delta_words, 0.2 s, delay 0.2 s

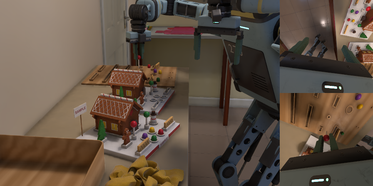R -10 369 1538, -1 100 0, 88 1 48, 20. L 225 236 957, 0 100 0, -85 0 52, 110. Base. Camera 501, 0 34 94, 100 1 0

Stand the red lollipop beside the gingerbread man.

R right 8 up 36 near 99 ccw 9 close 2 L near 1 B500500500
